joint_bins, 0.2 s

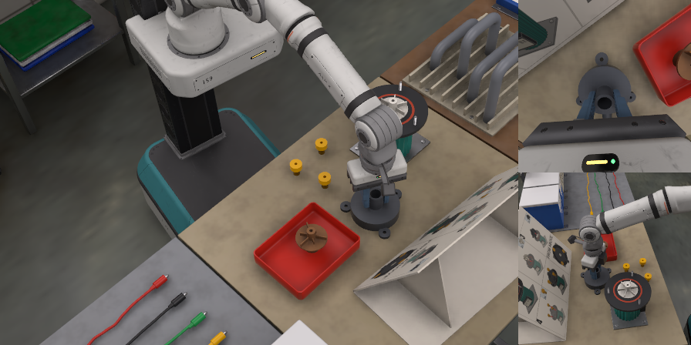R joints -3 55 56 0 69 22, 768 39 45, 0 0 -100, -32 -95 0, 31. Torso joints 462. Camera 1514 -575 1368, -56 27 -78, 53 84 -9

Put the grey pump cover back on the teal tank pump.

128 123 124 128 137 123 46 128
